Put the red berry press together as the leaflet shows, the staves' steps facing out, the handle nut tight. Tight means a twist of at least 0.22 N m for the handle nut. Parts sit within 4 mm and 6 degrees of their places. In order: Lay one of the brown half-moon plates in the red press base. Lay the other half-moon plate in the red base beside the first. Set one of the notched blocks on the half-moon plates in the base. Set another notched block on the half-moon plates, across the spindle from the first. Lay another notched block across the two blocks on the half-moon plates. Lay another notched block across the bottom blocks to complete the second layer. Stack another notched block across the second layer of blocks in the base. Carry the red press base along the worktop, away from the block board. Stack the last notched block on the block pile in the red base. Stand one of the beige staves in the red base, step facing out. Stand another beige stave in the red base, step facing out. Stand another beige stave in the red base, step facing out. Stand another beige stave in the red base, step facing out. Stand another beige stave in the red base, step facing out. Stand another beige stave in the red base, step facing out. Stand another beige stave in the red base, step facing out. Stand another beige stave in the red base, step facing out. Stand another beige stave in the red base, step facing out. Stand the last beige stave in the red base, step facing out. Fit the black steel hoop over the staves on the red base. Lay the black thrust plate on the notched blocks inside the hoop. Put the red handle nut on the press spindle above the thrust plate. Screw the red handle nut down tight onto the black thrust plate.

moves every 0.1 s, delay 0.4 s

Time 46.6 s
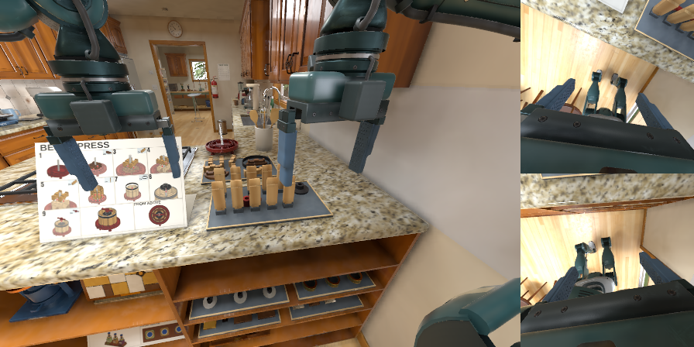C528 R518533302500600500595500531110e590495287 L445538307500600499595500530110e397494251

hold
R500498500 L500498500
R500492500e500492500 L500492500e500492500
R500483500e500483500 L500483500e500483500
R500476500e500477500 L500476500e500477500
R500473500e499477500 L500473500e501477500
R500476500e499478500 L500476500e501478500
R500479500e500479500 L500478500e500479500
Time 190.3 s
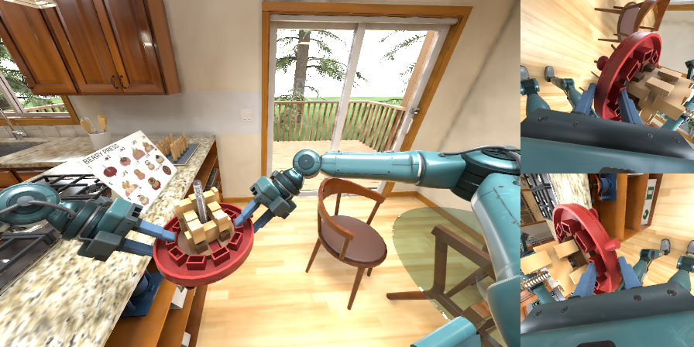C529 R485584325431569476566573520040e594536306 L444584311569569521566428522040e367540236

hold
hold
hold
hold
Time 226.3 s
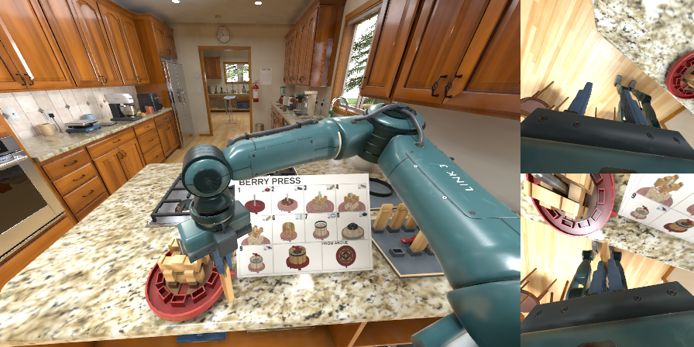C528 R470585299501600499585500553006e542521319 L367569273499600498590502544053e362540204

R438505506501510502500e447508477
R449505513501507502500
R462505520500504502500
R477506529500502501500
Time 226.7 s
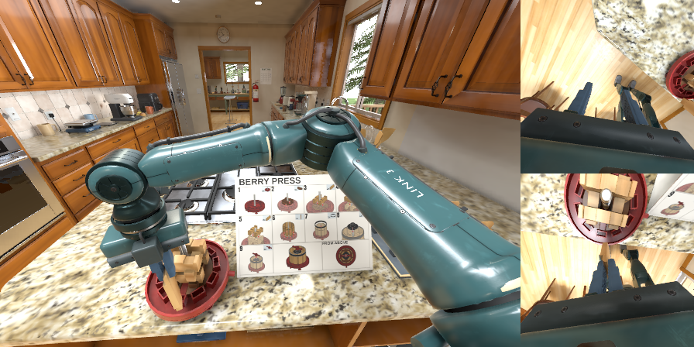C528 R443586296501600498593499537006e516524313 L367569273499600498590502544053e362540204

R489506535
R498505533
R504504527
R504502516
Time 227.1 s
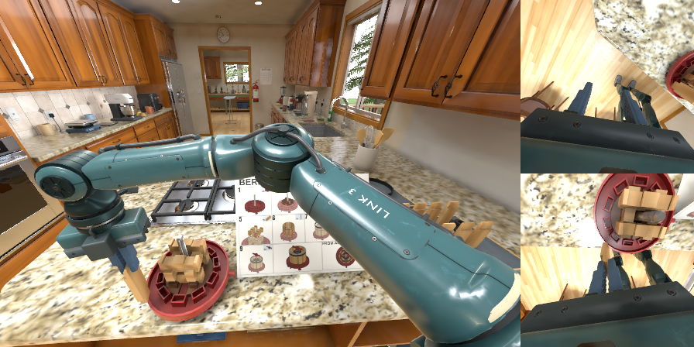C528 R427588304500600498595500530006e502529306 L367569273499600498590502544053e362540204

hold
hold
hold
R502504500501500501500
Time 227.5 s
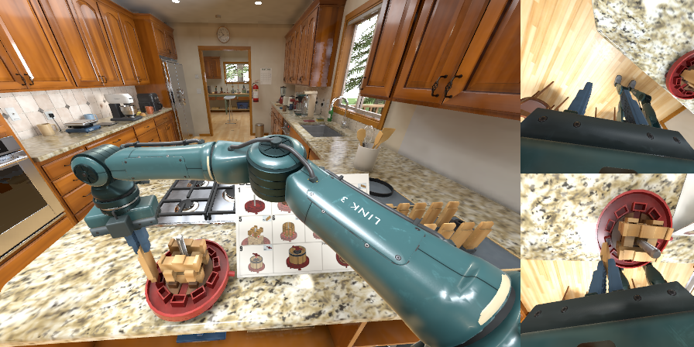C528 R427590315500600498595501530006e502532307 L367569273499600498590502544053e362540204

R504508500
R504510501e505499503
R501510501e501500500
R500510500e500504501
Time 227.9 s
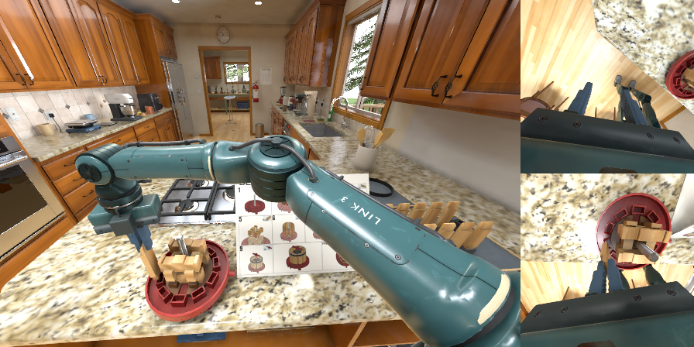C528 R427591315500600499595501530006e503532307 L367569273499600498590502544053e362540204

R500510499501500500500
R500510500
R500509500
R500505500
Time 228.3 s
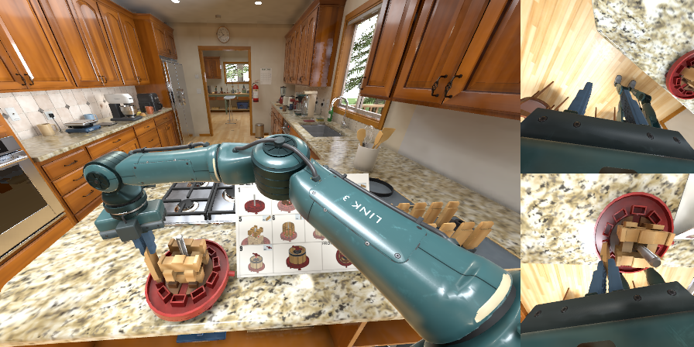C528 R428595315499600499595501530006e504532308 L367569273499600498590502544053e362540204

hold
R500501500
hold
R500501500500500500510
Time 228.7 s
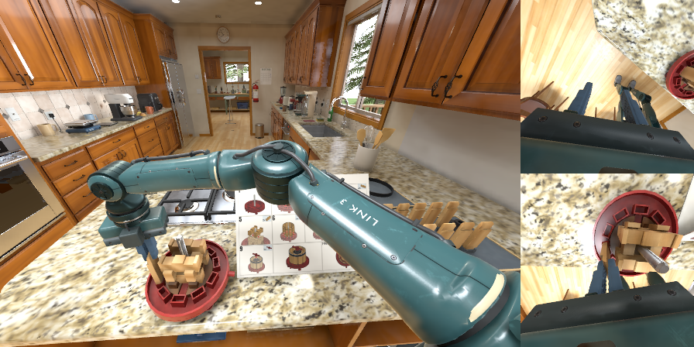C528 R428599315499600500595501530006e504534309 L367569273499600498590502544053e362540204

hold
hold
hold
R500498500
R500490500
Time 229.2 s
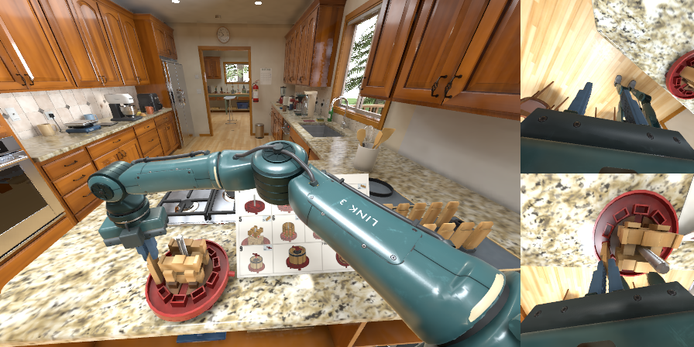C528 R428599315499600500595501530010e504534309 L367569273499600498590502544053e362540204

R500481500
R502479500
R506481501
R517484504499497500500
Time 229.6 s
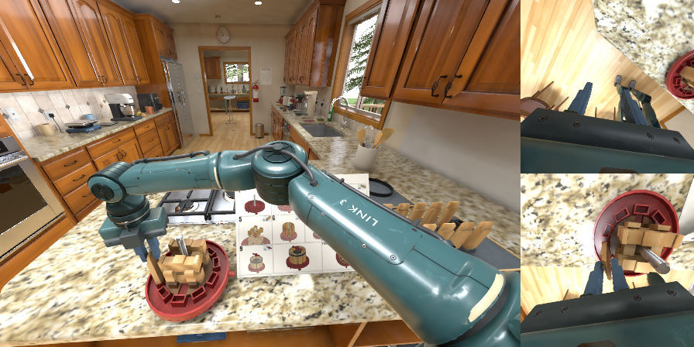C528 R428599315499600500595501530016e504534309 L367569273499600498590502544053e362540204

R531487507499494500500e530486515
R546488510500488499500
R556488512500481499500
R560490513499476499500
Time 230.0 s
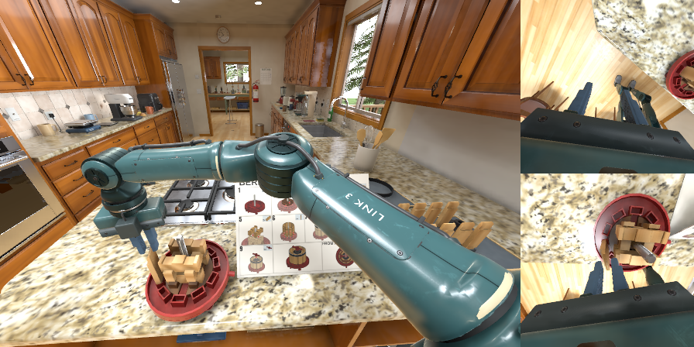C528 R429591315499600500595501530016e505530309 L367569273499600498590502544053e362540204

R561492514499474499500e560497514
R561493514500472499500e560498509
R562494513500470499500e560500504
R562495513499470499500e559504500
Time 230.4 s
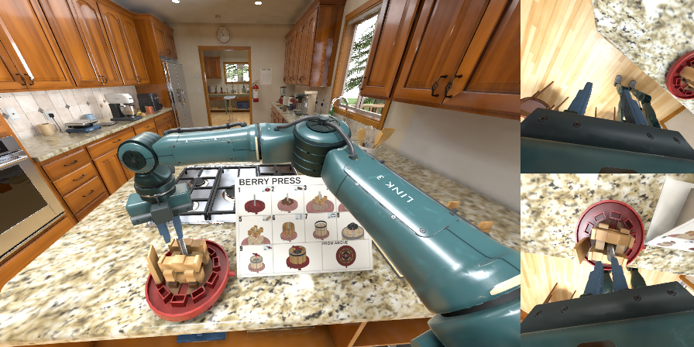C528 R447585319499600500589501546016e523525317 L367569273499600498590502544053e362540204

R561495514499470499500e557507496
R561496515500471499500e556506491
R561497514500472499500
R561498514500475499500
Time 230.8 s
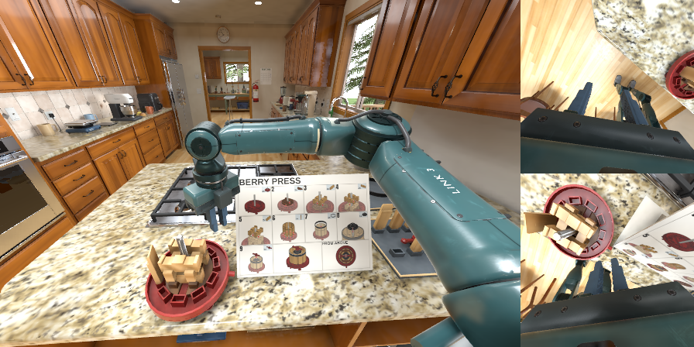C528 R473582325499600500563501577016e549524321 L367569273499600498590502544053e362540204

R561500514500478499500
R556502513500484500500
R547504511500490500500e535509480
R533507508e523505485
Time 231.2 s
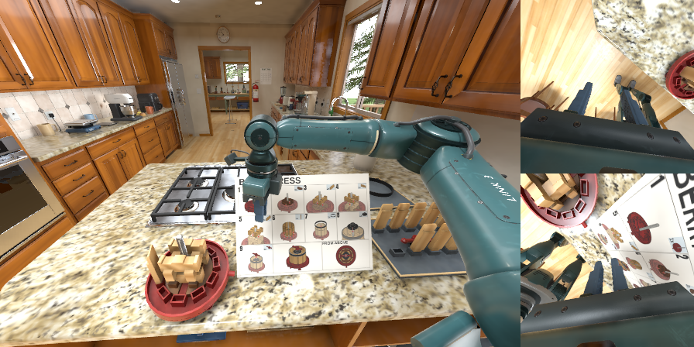C528 R499580331499600500526500597016e573527317 L367569273499600498590502544053e362540204

R520507505500499499500
R509505502
hold
hold
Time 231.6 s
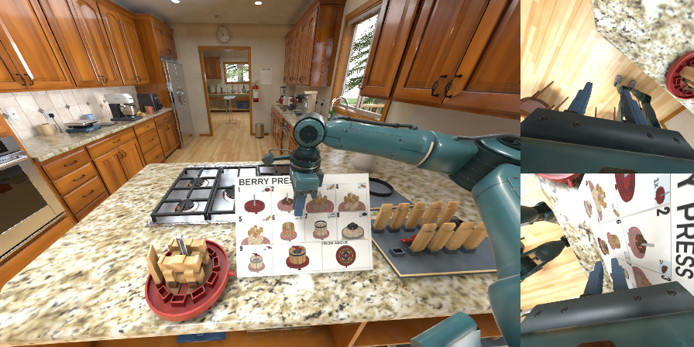C528 R524581337499600500501500600016e595533307 L367569273499600498590502544053e362540204

hold
B500502502
B502509508
B504517515
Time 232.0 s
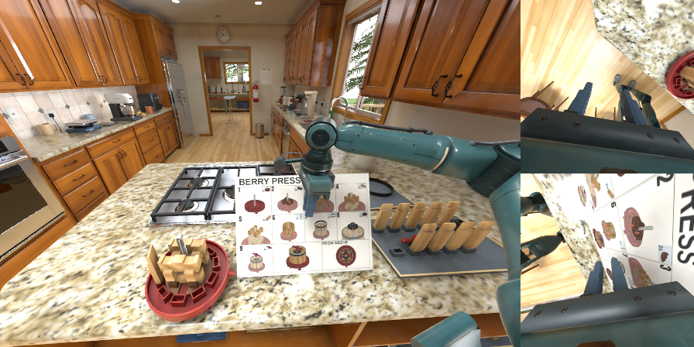C528 R528582338500600500501500600016e596534306 L367569273499600498590502544053e362540204

B505522520
B505520519
B503513512
hold
hold
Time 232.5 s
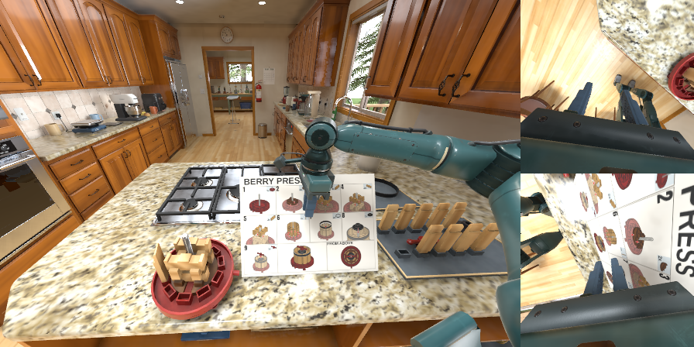C528 R528582338500600500501500600016e595534306 L367568273499600498590502544053e361540204

hold
hold
R499500500
hold
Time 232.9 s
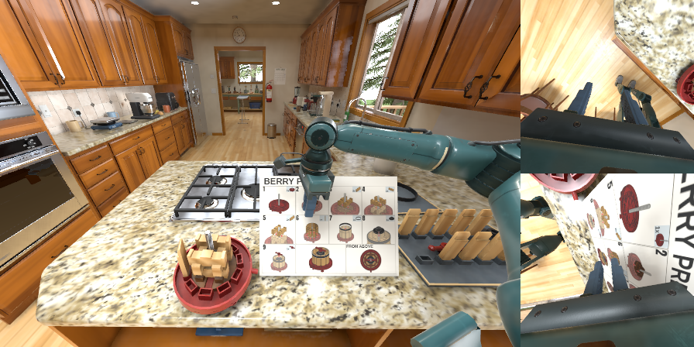C528 R528582338500600500501500600016e596533306 L368569273499600498590502544053e362540204

hold
R507494500
R517488501
R532484502
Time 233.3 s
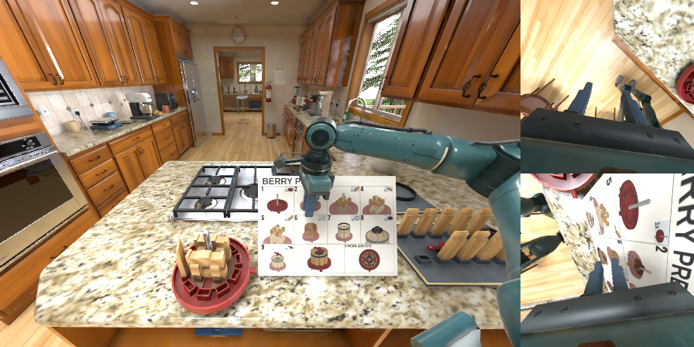C528 R528582338500600500501500600016e596533306 L367569273499600498590502544053e362540204

R546484503
R555486504
R559489505500500500504
R561492506
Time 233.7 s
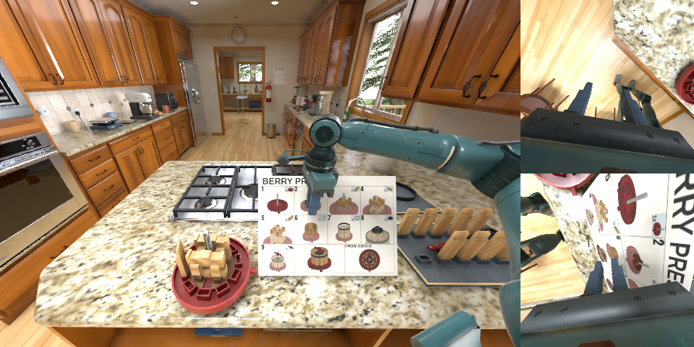C528 R531580338500600500501500600016e598533304 L367569273499600498590502544053e362540204

R561494507500500500507
R561498509
R561501510500499500504
R561504511
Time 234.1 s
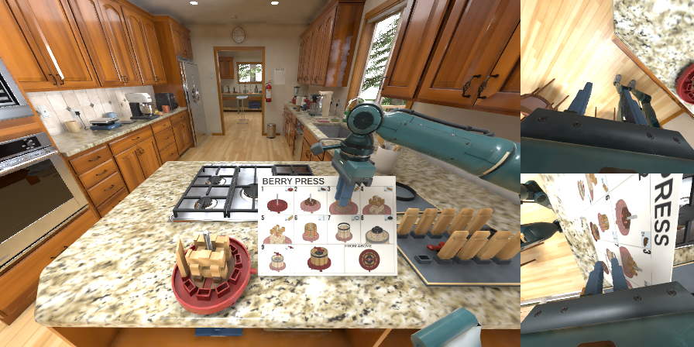C528 R553574340500600500501500600016e609537293 L367569273499600498590502544053e362540204

R560506512
R559511515
R557516517
R555522520
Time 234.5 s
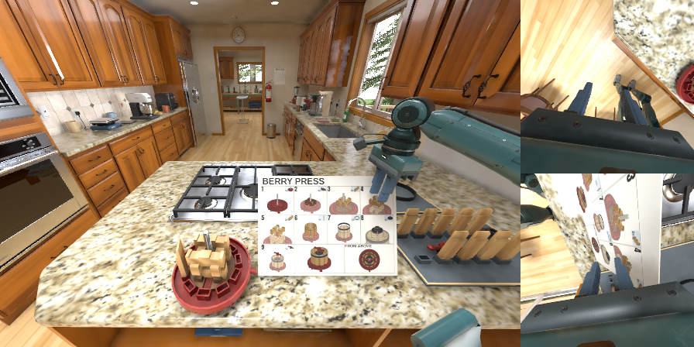C528 R579572343499600500500500600027e617541282 L367569273499600498590502544053e362540204

R551527522501500499503
R544532524
R535534524e491496518 Le501500500
R524530520
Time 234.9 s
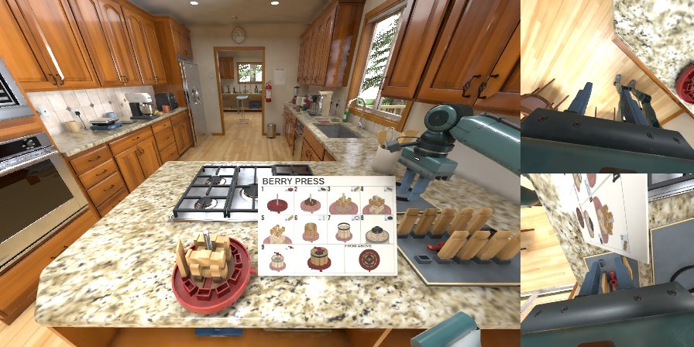C528 R604577349499600499500501600027e619543278 L367569273499600498590502544053e362540204

R513521515501501499500
R505513508
hold
hold
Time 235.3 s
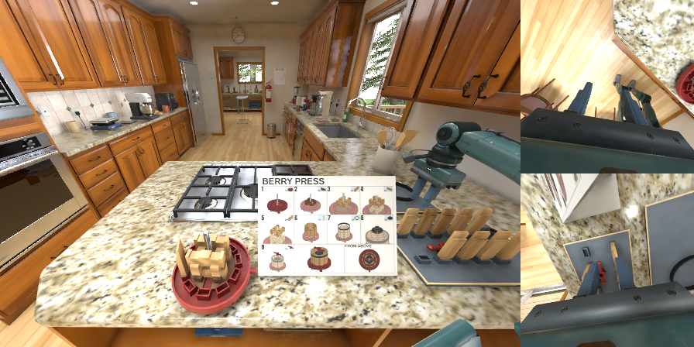C528 R624590357499600499500501600030e616543283 L367569273499600498590502544053e362540204

R500500501
hold
hold
hold
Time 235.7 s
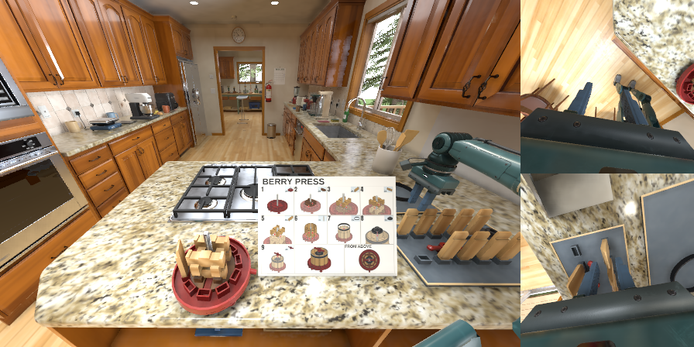C528 R627596361500600499500501600030e614543287 L367569273499600498590502544053e362540204

hold
R498506499
R498512498
R499516498
R499515499
R499513500
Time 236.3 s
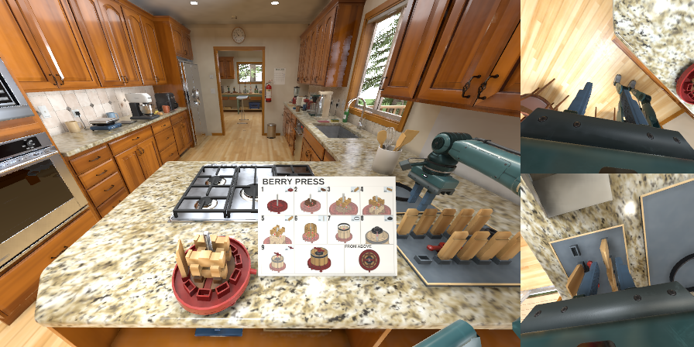C528 R627596361500600500500500600030e614543287 L367569273499600498590502544053e362540204

R500511500500501500470
R500506500
R500502500500500500500
hold
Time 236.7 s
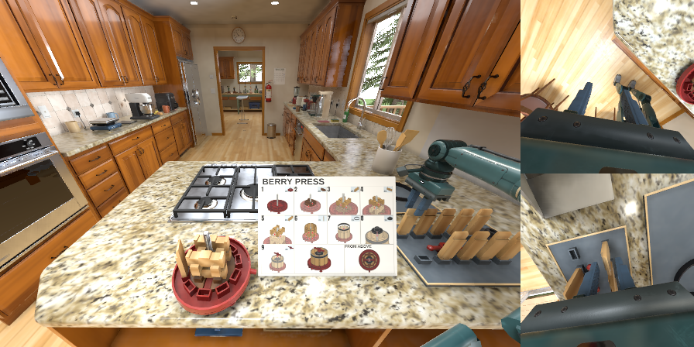C528 R627602361500600500500500600030e614544286 L367569273499600498590502544053e362540204

hold
hold
R500499500
R500491500
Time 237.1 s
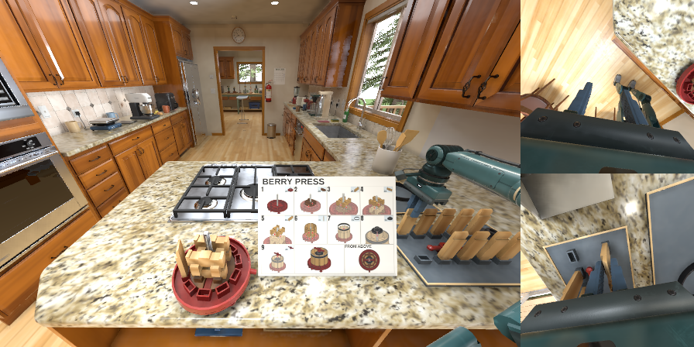C528 R627605361500600500501500600007e614545286 L367569273499600498590502544053e362540204

R500481500
R500472500
R500467499
R498459498
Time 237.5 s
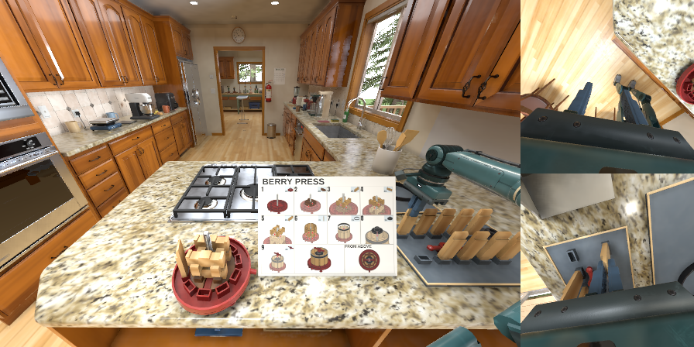C528 R627604360500600499501501600006e614545286 L367569273499600498590502544053e362540204

R495451496499501500500
R490445492499505500500
R484445488499510499500e499487498
R476453482500513499500
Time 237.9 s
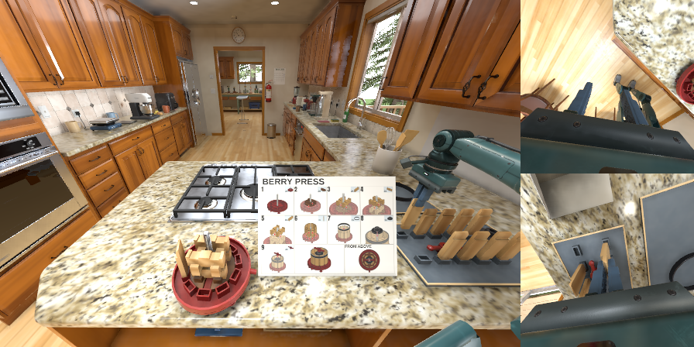C528 R626589360500600500501500600006e614542286 L367569273499600498590502544053e362540204

R468462479500514500500
R462477478499514501500e506495488
R458487478499515501500e506492487
R454494478499516501500e505495489
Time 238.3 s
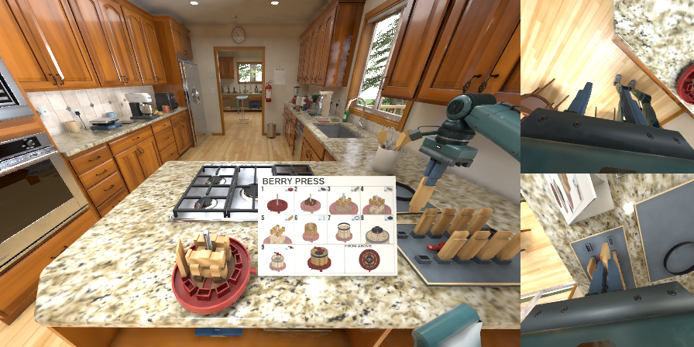C528 R621568357501600500511500599006e614538286 L367568273499600498590502544053e362539204

R446499477499519501500e503500494
R440503478498522501500e500497499
R436505481498524501500
R434505485499524501500
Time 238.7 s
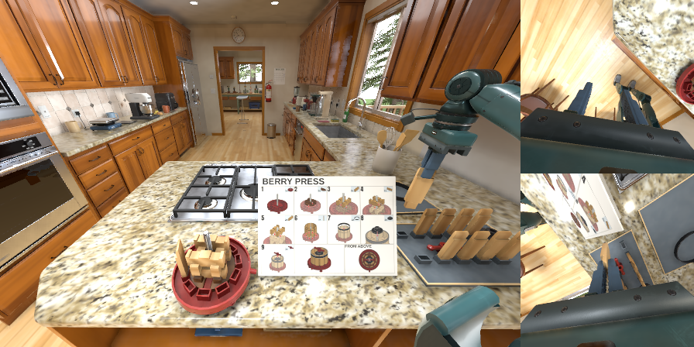C528 R602559347501600500535499594006e617536280 L367569273499600498590502544053e362540204

R433506488499525501500
R433506490499526501500
R433506493499527501500e478470521
R432506495499527501500
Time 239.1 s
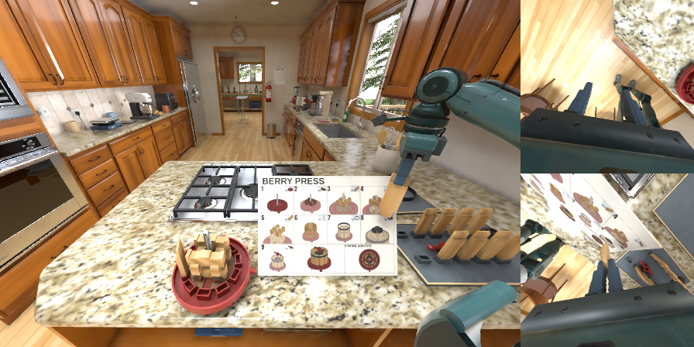C528 R580560339501600500560499580006e617535280 L367568273499600498590502544053e362540204

R433504496500526501500
R433505498500526501500
R432505499499526501500e453471527
R432504501499525501500e448472525
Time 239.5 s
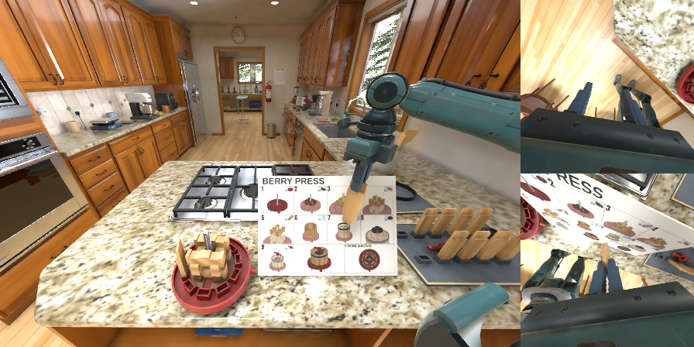C528 R552562336501600499586499552006e610525288 L367568273499600498590502544053e362540204

R431503502500524501500e444476523
R432502502500522501500e442482520
R431501503500521501500e439486516
R431499504500520501500e437490512
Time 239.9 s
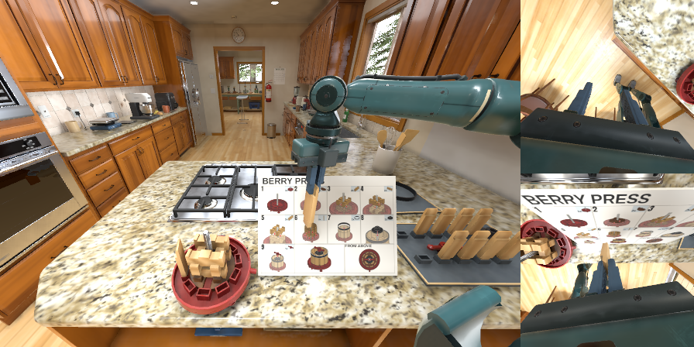C528 R524563335501600499599499517006e593512299 L367568273499600498590502544053e362540204

R432498504500518501500e436494509
R431497504500516501500e434498505
R431497503500513501500e433503501
R432497500500508502500e434508497
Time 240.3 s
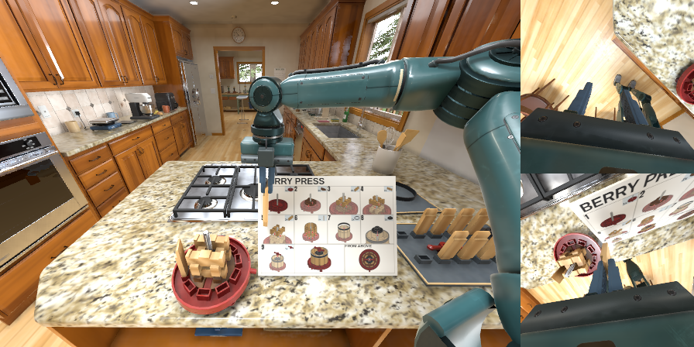C528 R496564336501600499599499486006e569503308 L367569273499600498590502544053e362540204

R433498495501504502500e435512492
R440501490e442515490
R453507487500500501500e455514490
R468515488
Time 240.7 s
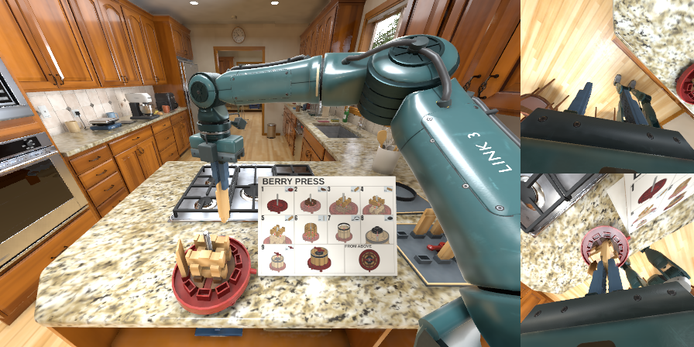C528 R468562338501600498594499465006e541502310 L367569273499600498590502544053e362540204

R481526492
R491538496
R498550499500500500500e499516509
R501552499e501516509
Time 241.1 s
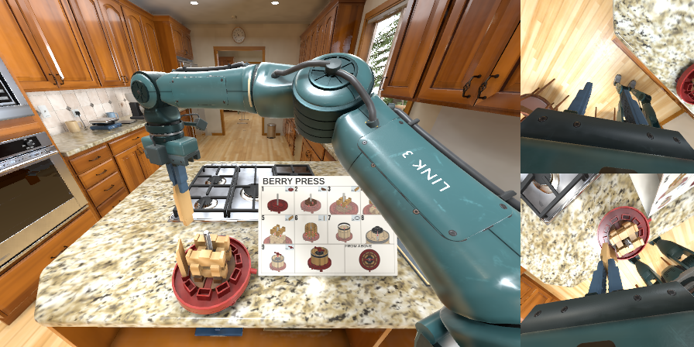C528 R446563333500600499593499463006e517507306 L367569273499600498590502544053e362540205

R503543499e502514508
R503528499
R502513499
R501503500
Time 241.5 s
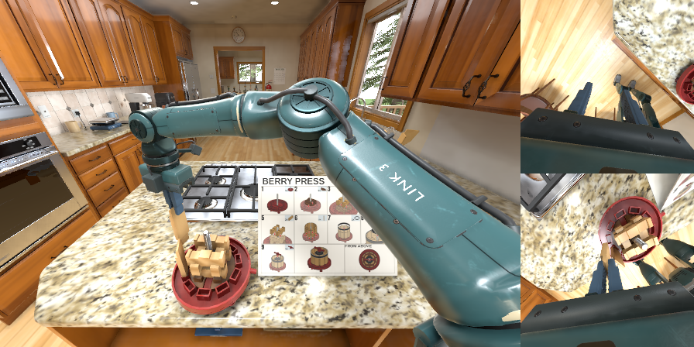C528 R442581331500600498593500463006e513514308 L367569273499600498590502544053e362540204

hold
hold
hold
R503504500501500500500
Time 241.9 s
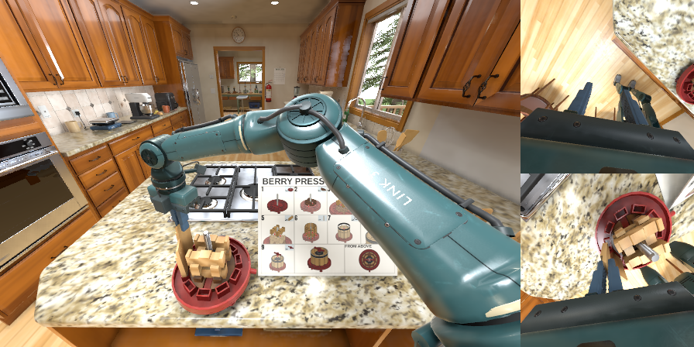C528 R443591331499600498593500463006e514518310 L367569273499600498590502544053e362540204

R505510500502499500500
R504512500
R501511500
R500511500
R500511500
R500511500
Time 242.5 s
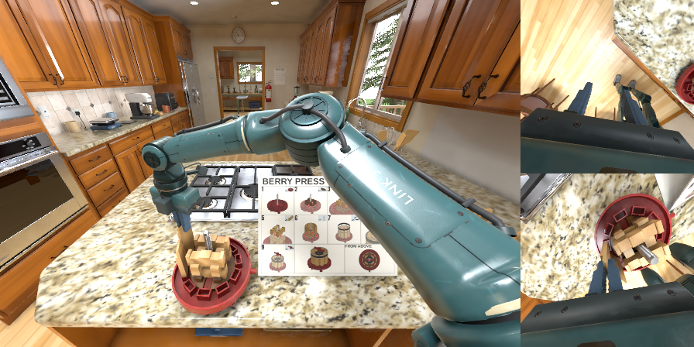C528 R444593331499600500593501464006e515519311 L367569273499600498590502544053e362540204

R500510500
R500506500
hold
hold
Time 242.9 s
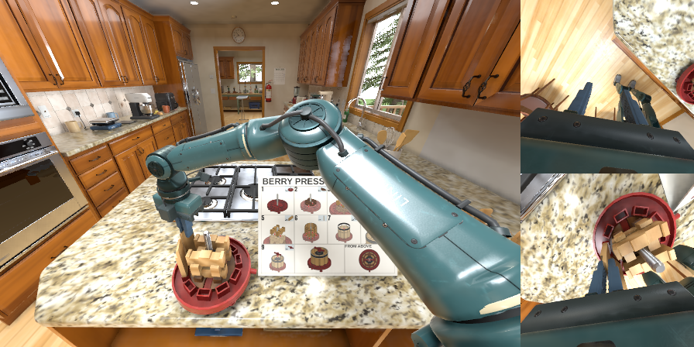C528 R444597331499600500593501464006e515520312 L367569273499600498590502544053e362540204

R500504500500500500510
hold
hold
hold
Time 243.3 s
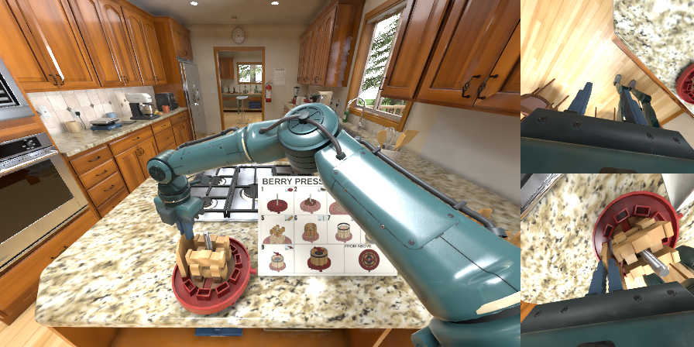C528 R444599331499600500593501464006e515521312 L367569273499600498590502544053e362540205

R500502500
R500494500
R500485500e500490496
R502480500
R506482499
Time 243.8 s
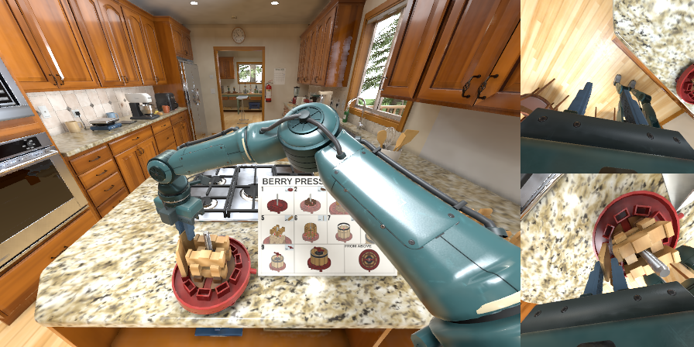C528 R444599331499600500593501464016e515521312 L367569273499600498590502544053e362540204

R518487500
R532492501500499500500
R547494501500494500500
R557495501499489499500e553484507
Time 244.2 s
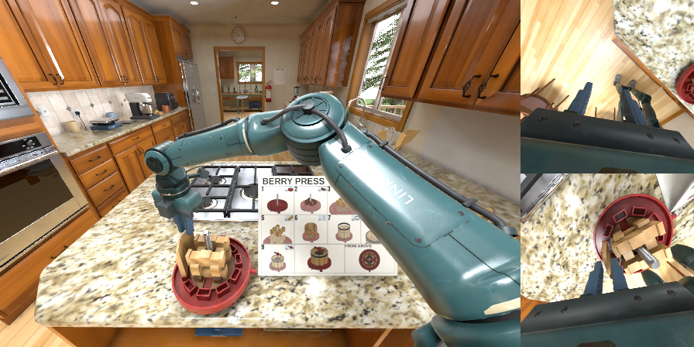C528 R445593331499600500593501464016e515518311 L367569273499600498590502544053e362540204

R562496501499486499500e558486504
R564497501499484499500e561491501
R564498500499482500500e562497498
R563499500499480500503e562501494
